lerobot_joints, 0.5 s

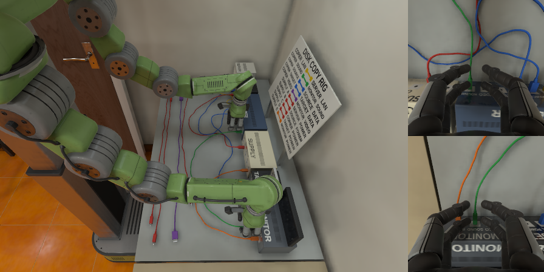R joints 7 24 8 69 135 127 36, 567 -257 870, -2 0 -100, -3 100 0, 19, tips 19 -18 146, 18 17 146, -18 18 147, -18 -18 147. L joints 1 15 29 53 136 125 47, 562 205 873, -6 0 -100, -3 100 0, 19, tips 19 18 146, 18 -18 146, -18 -18 147, -18 18 147. Torso joints 795. Base. Camera 397 -522 1677, 2 63 -77, 100 -1 2
{"right_j1.pos": 6.8, "right_j2.pos": 23.8, "right_j3.pos": 7.7, "right_j4.pos": 69.1, "right_j5.pos": 134.7, "right_j6.pos": 127.2, "right_j7.pos": 36.1, "right_grip.pos": 15, "right_thumb_x.pos": 18.6, "right_thumb_y.pos": -17.7, "right_thumb_z.pos": 146.4, "right_index_x.pos": 18.4, "right_index_y.pos": 17.3, "right_index_z.pos": 146.4, "right_middle_x.pos": -18.4, "right_middle_y.pos": 17.8, "right_middle_z.pos": 146.7, "right_ring_x.pos": -18.4, "right_ring_y.pos": -17.8, "right_ring_z.pos": 146.6, "left_j1.pos": 0.9, "left_j2.pos": 14.8, "left_j3.pos": 29.5, "left_j4.pos": 52.9, "left_j5.pos": 136.1, "left_j6.pos": 125.1, "left_j7.pos": 46.8, "left_grip.pos": 15, "left_thumb_x.pos": 18.7, "left_thumb_y.pos": 17.9, "left_thumb_z.pos": 146.4, "left_index_x.pos": 18.4, "left_index_y.pos": -17.5, "left_index_z.pos": 146.5, "left_middle_x.pos": -18.4, "left_middle_y.pos": -17.9, "left_middle_z.pos": 146.7, "left_ring_x.pos": -18.4, "left_ring_y.pos": 18.0, "left_ring_z.pos": 146.8, "t1.pos": 794.8, "forward.pos": 0.0, "left.pos": 0.0, "turn_left.pos": 0.0}

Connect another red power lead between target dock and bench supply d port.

{"right_j1.pos": 3.2, "right_j2.pos": 11.5, "right_j3.pos": 10.9, "right_j4.pos": 85.4, "right_j5.pos": 126.4, "right_j6.pos": 140.2, "right_j7.pos": 50.6, "right_grip.pos": 22, "right_thumb_x.pos": 18.6, "right_thumb_y.pos": -22.8, "right_thumb_z.pos": 146.4, "right_index_x.pos": 18.4, "right_index_y.pos": 22.2, "right_index_z.pos": 146.4, "right_middle_x.pos": -18.4, "right_middle_y.pos": 22.8, "right_middle_z.pos": 146.7, "right_ring_x.pos": -18.4, "right_ring_y.pos": -22.8, "right_ring_z.pos": 146.6, "left_j1.pos": 15.0, "left_j2.pos": 0.5, "left_j3.pos": 38.9, "left_j4.pos": 62.5, "left_j5.pos": 132.1, "left_j6.pos": 132.3, "left_j7.pos": 48.8, "left_grip.pos": 22, "left_thumb_x.pos": 18.7, "left_thumb_y.pos": 22.8, "left_thumb_z.pos": 146.4, "left_index_x.pos": 18.4, "left_index_y.pos": -22.5, "left_index_z.pos": 146.5, "left_middle_x.pos": -18.4, "left_middle_y.pos": -22.6, "left_middle_z.pos": 146.5, "left_ring_x.pos": -18.4, "left_ring_y.pos": 22.7, "left_ring_z.pos": 146.5, "t1.pos": 793.1, "forward.pos": 0.1, "left.pos": 0.0, "turn_left.pos": 0.0}
